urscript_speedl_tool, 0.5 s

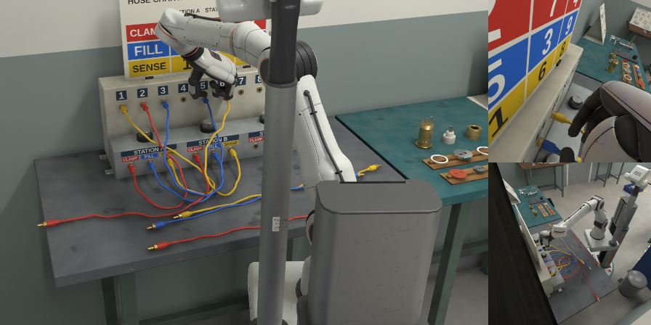R -82 733 1689, -14 96 25, 94 5 34, 8, tips 25 45 155, 25 88 157, 9 62 105, -14 57 94, -30 56 85. Base. Camera 926, 1 49 87, 100 -2 0

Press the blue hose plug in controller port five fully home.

speedl(in_tool([0.003, -0.010, 0.056, 0.00, -0.01, -0.02]), a=5)
rq_move(240)
set_thumb([0.000, 0.000, 0.000])
set_index([0.000, 0.000, 0.000])
set_middle([0.000, 0.000, 0.000])
set_ring([0.000, 0.000, 0.000])
set_little([0.000, 0.000, 0.000])
set_base([0.000, 0.000, 0.000])
